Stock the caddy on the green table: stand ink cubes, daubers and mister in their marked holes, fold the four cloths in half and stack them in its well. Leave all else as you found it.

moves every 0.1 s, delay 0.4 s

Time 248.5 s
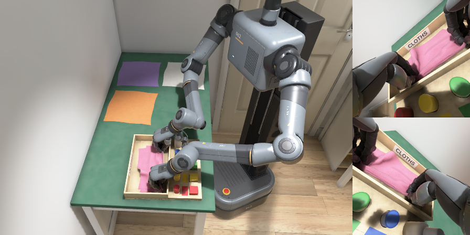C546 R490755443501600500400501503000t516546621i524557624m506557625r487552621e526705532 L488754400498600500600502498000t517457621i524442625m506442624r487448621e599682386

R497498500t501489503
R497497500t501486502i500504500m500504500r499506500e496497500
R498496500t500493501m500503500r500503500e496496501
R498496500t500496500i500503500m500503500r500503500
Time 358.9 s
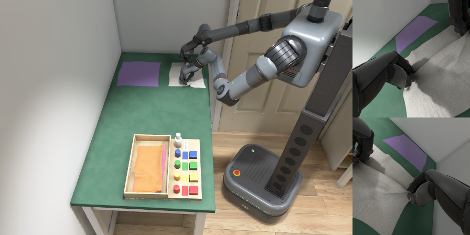C546 R525753619503600500400503502000t518546620i525560624m506561624r487556621e635684609 L523757575498600501600502500000t518454620i525440625m506443624r487446621e567708485

R500498501 L501502500t503477487
R500496500500500501500 L501499500499501499500r500501500
R500495500 L501495499
R500495501r500499500 L500491499t504476487i498520492
R500493501 L500489500
R500493501 L500488500499501500500
R500492501 L500487499m500509496
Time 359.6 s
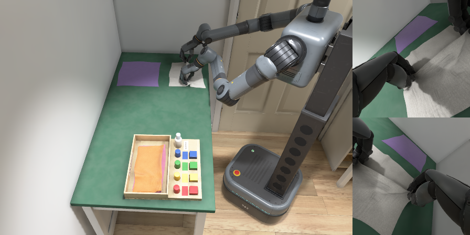C546 R525752619502600500400502502000t518546620i525560624m506561624r487556621e635684609 L524757575499600500600501499000t517454620i525441624m506444624r487447621e567708485

R500492500500500501500 L500487500500501499500
R500493500 L500488500
R501495501 L500490499i498520491r500501500
R500495501 L500492500500501500500
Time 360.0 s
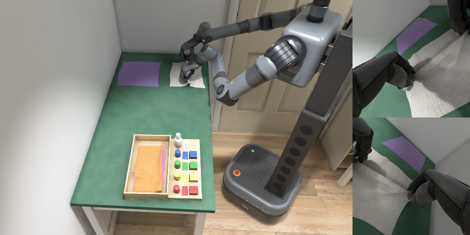C546 R525750620502600500400502503000t518546620i525560624m506561624r487556621e636683610 L524753575499600500600501499000t517454620i525441625m506444624r487448621e566708485

R500496500 L500494500
R500497500 L500496499
L500497499
L500499500
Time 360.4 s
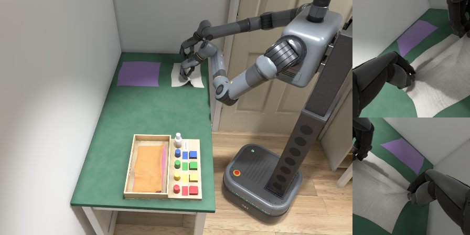C546 R525747620501600500400501503000t518546620i525560624m506561624r487556621e637682611 L524747575500600499600500497000t517454621i525441625m506444624r487448621e565707484

hold
hold
R500497500 L500497500
R500493500 L500493500
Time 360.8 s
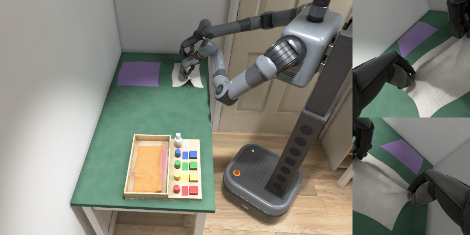C546 R525745620501600500400501502000t518546620i525560624m506561624r487556621e637682612 L524745575500600499600500496000t517454621i525441625m506444624r487448621e565707484

R500489500 L500489500
R501486500 L500486499
R501482500 L500481500e494495501
R500479500 L500478500500500501500
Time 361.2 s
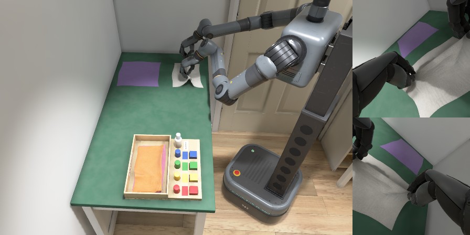C546 R525744620501600500400501502000t518546620i525560624m506561624r487556621e637682612 L524744575500600499600500496000t517454621i525441625m506444624r487448621e565707484

R500477500 L500476500
R501476500 L500475500
R500476500 L500475501
R500476500 L499475500
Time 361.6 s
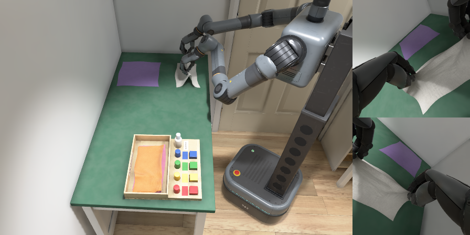C546 R525739620501600500400501503000t518546620i525560624m506561624r487556621e638680614 L524738575500600500600500497000t517454621i525441625m506444624r487448621e563705485

R500477500 L499476500
R500478500e501488506 L500477500
R500481499 L501481501
R500485500 L500484501
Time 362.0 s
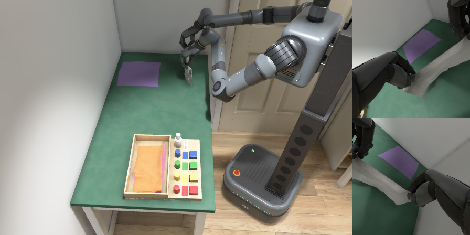C546 R525727620501600500400501503000t518546620i525560624m506561624r487556621e639676616 L524727575499600500600501497000t517454621i525441625m506444624r487448621e561704486

R500489500 L500488500
R500492500 L500492500500500501500
R500496500 L500495500
L500498500
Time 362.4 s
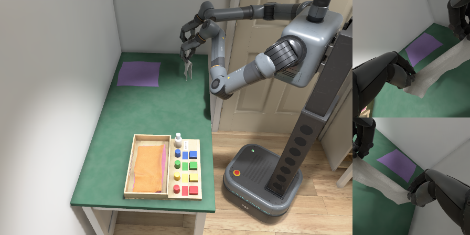C546 R525719620501600500400501503000t518546620i525560624m506561624r487556621e639672618 L523717575499600500600501497000t517454621i525441625m506444624r487448621e560702489

hold
hold
hold
hold
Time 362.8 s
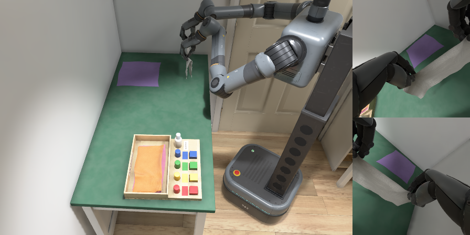C546 R525716620501600500400501503000t518546620i525560624m506561624r487556621e639671619 L523714575498600500600502497000t517454621i525441625m506444624r487448621e559701490

hold
hold
hold
hold
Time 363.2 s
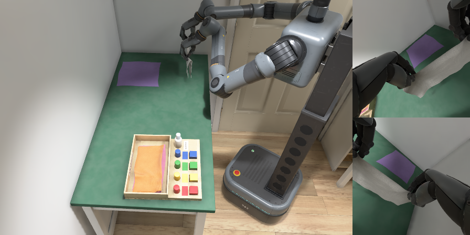C546 R525716620501600500400501503000t518546620i525560624m506561624r487556621e639671619 L523714575498600500600502497000t517454621i525441625m506444624r487448621e559701490

hold
hold
hold
hold
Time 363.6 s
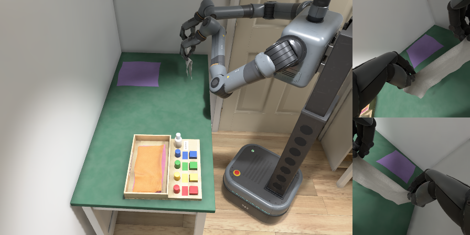C546 R525716620501600500400501503000t518546620i525560624m506561624r487556621e639671619 L523714575498600500600502497000t517454621i525441625m506444624r487448621e559701490

hold
hold
hold
B501500502
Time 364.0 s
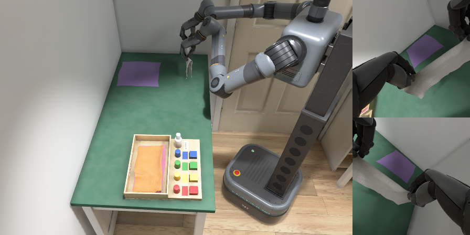C546 R525716620501600500400501503000t518546620i525560624m506561624r487556621e639671619 L523714575498600500600502497000t517454621i525441625m506444624r487448621e559701490

B503500508
B506500518
R499500499 B509500529
R498500498 L498501499 B512500539
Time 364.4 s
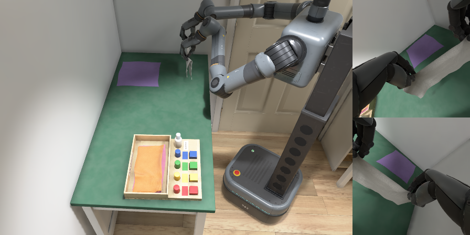C546 R525716620501600500400501503000t518546620i525560624m506561624r487556621e639671619 L523714575498600500600502497000t517454621i525441625m506444624r487448621e559701490

R498500498500500500500 L498501498 B515501547
B517501554
R499500499 L499500499 B520501559
L500499499500499500500 B522501565
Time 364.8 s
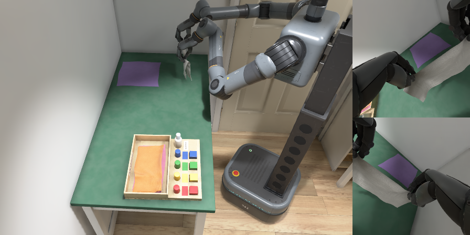C546 R516716613501600500400500497000t518546620i525560624m506561624r487556621e632671619 L517714569498600499600502503000t517454621i525441625m506444624r487448621e558701487

B524502571
B525502576
R499500498 B526502578
L500500498 B526502580
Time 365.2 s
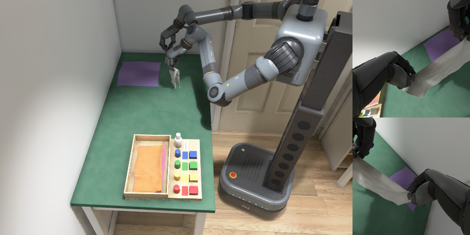C546 R493716592500600500402500480000t518546620i525560624m506561624r487556621e608671618 L501714548498600499598502519000t517454621i525441625m506444624r487448621e555701475

R501499499 B527502582
B527502580
B527502578
B525502577
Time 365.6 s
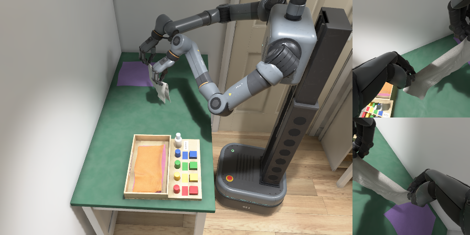C546 R467716558501600500409501458000t518546620i525560624m506561624r487556621e574671610 L485714517499600499591502542000t517454621i525442625m506444624r487448621e555701459

B524502573
B523502567
B521502561
R500500501 L500500501 B518502554
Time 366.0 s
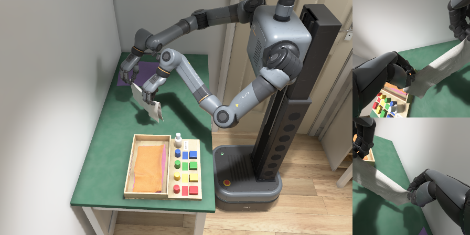C546 R449716516501600500422501437000t518546620i525560624m506561624r487556621e540671592 L476714481499600498578502563000t517454620i525442625m506444624r487448621e558701442

B516501548
R501499502 B514501539
B511501531
R500499502 L500499502 B508501523
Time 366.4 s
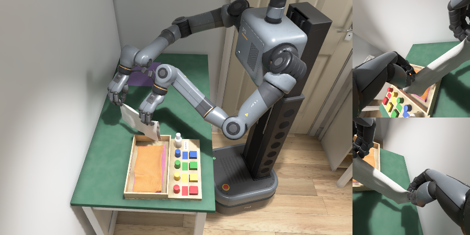C546 R442716479501600500436501423000t518546620i525560624m506561624r487556621e515671571 L476714450499600498564502577000t517454620i525442625m506444624r487448621e565701428

B504501514
R500499503 L500499502e500498497
L501499502
hold
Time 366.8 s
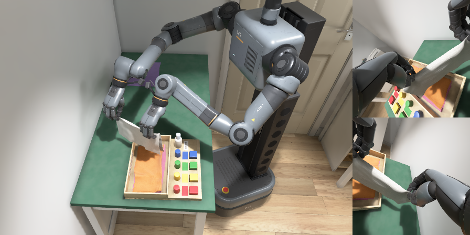C546 R442716458501600500446501416000t518546620i525560624m506561624r487556621e502671557 L479715433500600498554502584000t517454620i525442625m506444624r487448621e569701420

hold
hold
B500500500
hold
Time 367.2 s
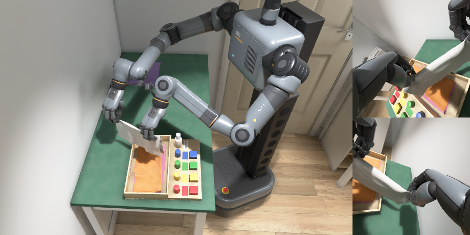C546 R442716456501600500447501415000t518546620i525560624m506561624r487556621e500671554 L479714432499600498553502585000t517454620i525442625m506444624r487448621e570700418

hold
hold
hold
hold
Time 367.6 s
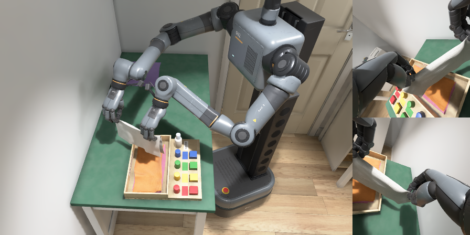C546 R442716456501600500447501415000t518546620i525560624m506561624r487556621e500671554 L479714432500600498553502585000t517454620i525442625m506444624r487448621e570700418

hold
hold
hold
hold
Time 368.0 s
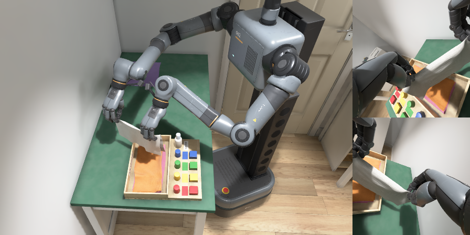C546 R442716456501600500447500415000t518546620i525560624m506561624r487556621e500671554 L479714432500600498553502585000t517454620i525442625m506444624r487448621e570700419

hold
hold
hold
hold
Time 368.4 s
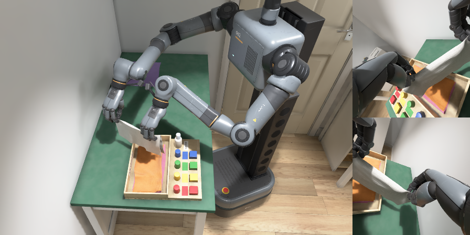C546 R442716457501600500447500415000t518546620i525560624m506561624r487556621e500671554 L479714432500600498553502585000t517454620i525442625m506444624r487448621e570700419

hold
hold
hold
hold
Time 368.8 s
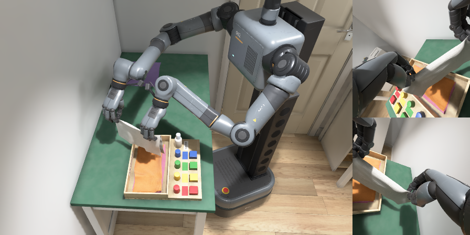C546 R442716457501600500447500415000t518546620i525560624m506561624r487556621e500671554 L479714432500600498553502585000t517454620i525442625m506444624r487448621e570700419

hold
hold
hold
hold
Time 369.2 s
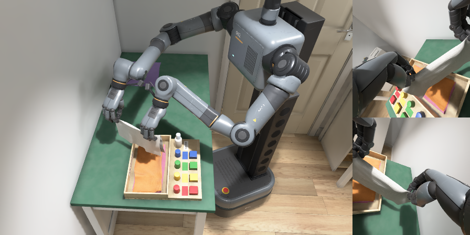C546 R442716456501600500447500415000t518546620i525560624m506561624r487556621e500671554 L479714432500600498553502585000t517454620i525442625m506444624r487448621e570700419

hold
hold
hold
hold
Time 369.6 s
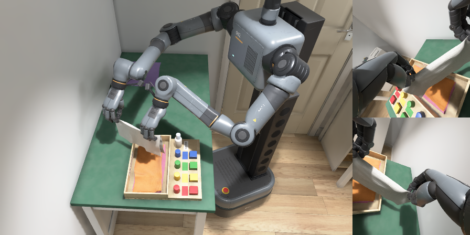C546 R442716457501600500447500415000t518546620i525560624m506561624r487556621e500671554 L479714432500600498553502585000t517454620i525442625m506444624r487448621e570700419

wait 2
R500500500500501500500 L498500498500502500500
R500500500500503500500 L496500496500504500500
R501500499500504500500 L494500494500506500500
R501500499500506500500 L493500492500507500500
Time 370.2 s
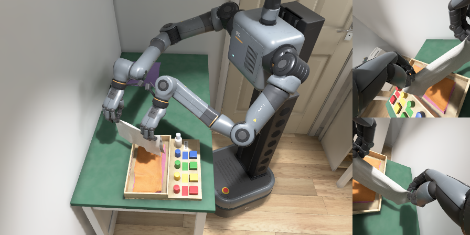C546 R442716457501600500447500415000t518546620i525560624m506561624r487556621e500671554 L479714432500600498553502585000t517454620i525442625m506444624r487448621e570700419

R500500499500508500500 L492500491501508500500
R500500499501510500500 L491500491501509500500
R501500499501512500500 L490500489500510501500
R501499498500513500500 L489500488500510501500
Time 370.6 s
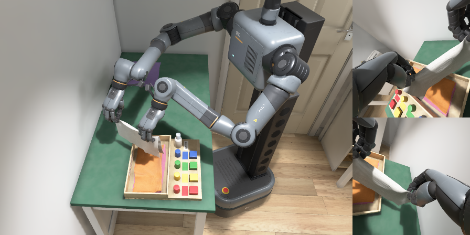C546 R442716456500600500443500418000t518546620i525560624m506561624r487556621e500671554 L477714430500600498559502581000t517454620i525442625m506444624r487448621e570699417

R500500499500511500500 L488500488500511500500
R500500499500509500500 L487500488500512500500
R500501499500510500500 L486500487501512501500
R501501498500511500500 L486500486501512501500
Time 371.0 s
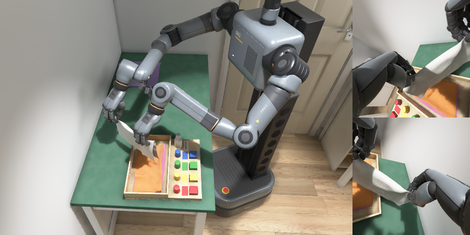C546 R442716456501600501430501429000t518546620i525560624m506561624r487556621e501672553 L473715425499600499570502572000t517454620i525442625m506444624r487448621e571698414

R501501497500512500500 L487501487500512500500
R501500498501512500500 L487500488500511500500
R501500497500512500500 L486500488500511501500
R501500497500512500500 L485500489500512501500
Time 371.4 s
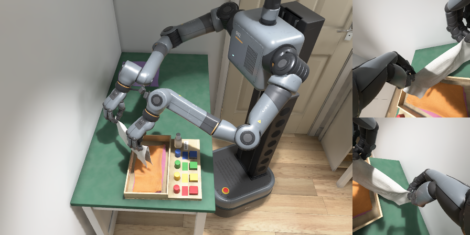C546 R442716456501600500419501441000t518546620i525560624m506561624r487556621e501674552 L467715420499600499581501558000t517454620i525442625m506444624r487448621e571695410

R502500497500512500500 L485500489500512501500
R502500496500511500500 L486500490500511500500
R501500496500511500500e500498489 L486501490500511500500
R502500495500511500500e500497488 L485500490500511501500
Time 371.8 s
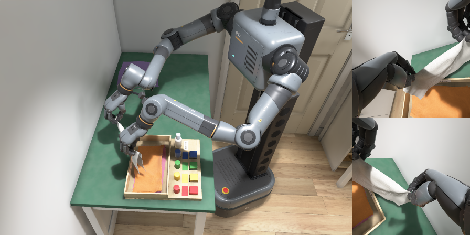C546 R442716454501600500411501454000t517546620i525560624m506561624r487556621e502675548 L461715415499600499589501545000t517454620i524442625m506444624r487448621e570692408

R502500495501511500500 L486500490500511501500
R502501495501512500500 L486500492500511500500
R502500494500512500500 L486499492500511500500
R503500493500511500500 L487500493500510501500
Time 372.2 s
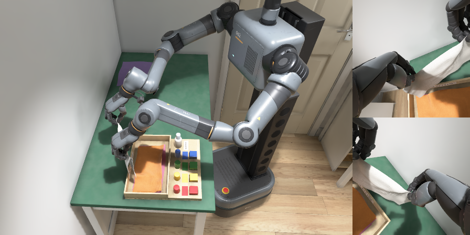C546 R443716452501600500404501473000t517546620i525560624m506561624r487556621e503675544 L454715410499600500597501526000t517454620i524442625m506444624r487449621e567688407

R502500494500510500500 L488500494500509501500
R502500495500509501500 L489500495500508500500
R501499497500506500500 L491500496500507500500
R501500498500504500500 L494500497500505500500
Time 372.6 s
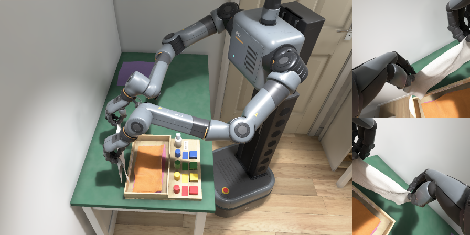C546 R444716450501600500400501490000t517546620i525560624m506561624r487556621e504675537 L448715406499600500600501510000t517454620i524442625m506444624r487449621e562683407

hold
hold
hold
hold
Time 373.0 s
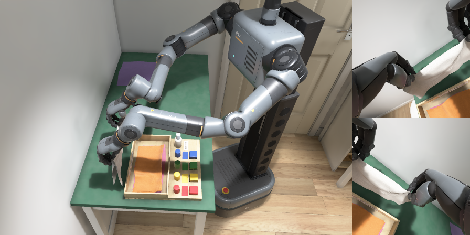C546 R444716448501600500400501502000t517546620i525560624m506561624r487556621e505675532 L443716404499600500600501498000t517454620i524442625m506444624r487449621e557678409

hold
hold
hold
hold
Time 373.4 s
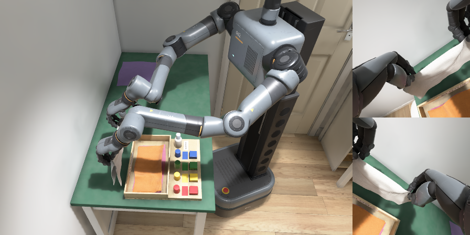C546 R444717448501600500400501503000t517546620i525560624m506561624r487556621e505675531 L443715404499600500600501497000t517454620i524442625m506444624r487449621e557677410

hold
R500502500 L500502499
R501505499 L500505499
R501509498 L501509498
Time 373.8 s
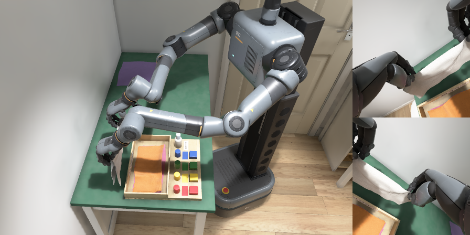C546 R444717448501600500400501503000t517546620i525560624m506561624r487556621e505675531 L443716404499600500600501497000t517454620i524442625m506444624r487449621e557677410

R502512498 L502512497
R504515497 L503515496
R505516497 L505517497
R509516498 L510517497
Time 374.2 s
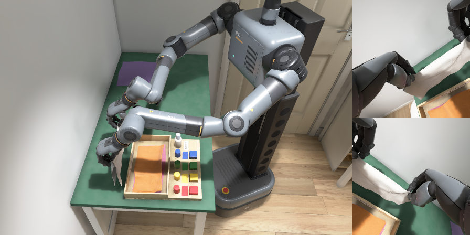C546 R444718448501600500400501503000t517546620i525560624m506561624r487556621e505675531 L443717404499600500600501497000t517454620i524442625m506444624r487449621e557677410

R514515498 L514514498e516511490
R518511498 L518512499e519511488
R520509499 L520510499
R520509500 L520508499
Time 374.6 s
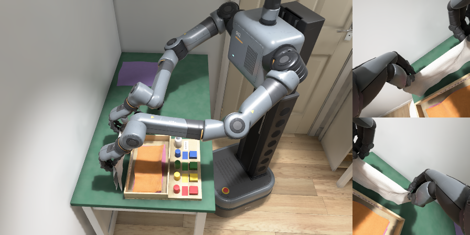C546 R446724447501600500400501503000t517546620i525560624m506561624r487556621e507677530 L444723403499600500600501497000t517454620i524442625m506444624r487449621e558680410

R520509500e502506505 L520509500
R519509500e501505504 L519509500
R519510500500500499500 L519510500
R519510500 L519510499
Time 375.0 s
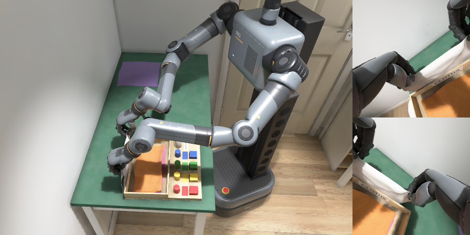C546 R454730446500600500400500503000t517546620i525560624m506561624r487556621e509681531 L452729402499600500600501497000t517454620i524442625m506444624r487449621e566685406

R519509499 L519510500
R519510499 L519510500
R519511500m500489496 L519510500
R519510500 L519510499
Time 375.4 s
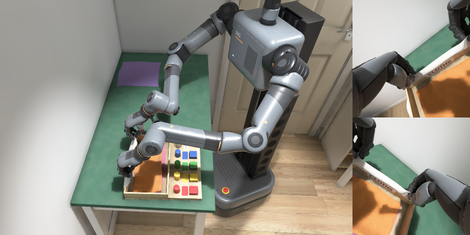C546 R462734446501600500400501503000t517546620i525560624m506561624r487556621e510684534 L461733402499600500600501497000t517454620i524442625m506444624r487449621e574690402

R519511500t504523488 L518511500
R518512499i499483493 L517512500
R517513500 L517513500
R516514500 L517514500
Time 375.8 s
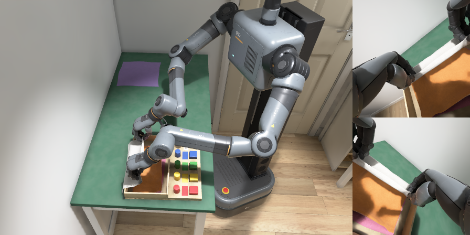C546 R470739446501600500400501503000t517546620i525560624m506561625r487556621e512688535 L469737401498600500600502498000t517454620i524442625m506444624r487449621e583693400

R516514500e504505500 L516514499
R516514500 L516513499
R514512499 L515513500
R512511499 L512511500
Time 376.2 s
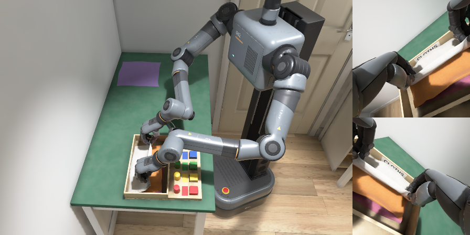C546 R478744445501600500400501503000t517546620i525560624m506561625r487556621e515692535 L477743401499600500600501498000t517454620i524442625m506444624r487449621e591696399

R510509500 L510510500
R507507501 L507507500
R505505500 L505505500
R502503500
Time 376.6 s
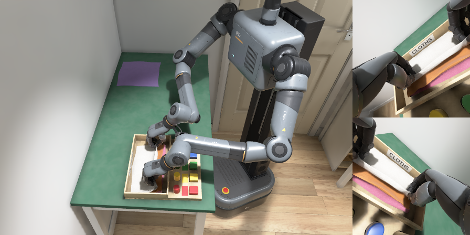C546 R484750445501600500400501503000t517546620i525560624m506561625r487556621e517695535 L483749401499600500600501498000t517454620i524442625m506444624r487449621e597698399

L501501500
hold
hold
hold
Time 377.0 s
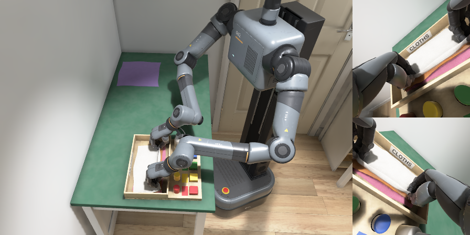C546 R487753445501600500400501503000t517546620i525560624m506561625r487556621e518696535 L486752401499600500600501498000t517454620i524442625m506444624r487449621e600699399

hold
Rt503519491i499485495m500490496 Lt504478489i499518492m500508496r500499500
R500499500t503516493i499487496m500491497 Lt502490496i499511496m500505498r500497500
Rt502513494i499488496m500492497 L500499500t501506502i500502499m500499500r499493500
R500499500t501504498i499493498m500494498r500502500 Lt500512503i500499500m500497501r499493500
R500499500t500494502i500498500m500497499r500503500 Lt500513503
Rt500490502i500499500m500498499r500503500
R500499500t500487503i500503501m500502500r500504500 L500499500t500505501i500497500m500497500r500497500
